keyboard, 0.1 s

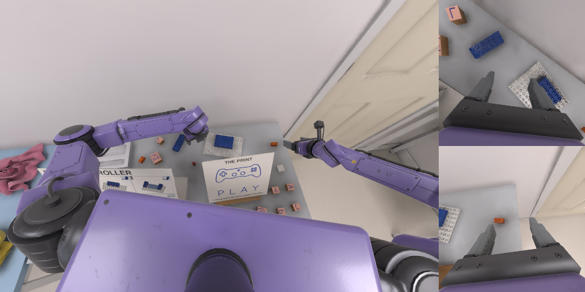R 342 623 323, -12 79 61, 98 0 19, 72. L -105 628 347, -11 98 19, 87 0 50, 72. Base. Head 8 64. Camera 728, 0 90 44, 100 0 0

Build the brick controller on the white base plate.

L> a8 r1 s2 k1 e4
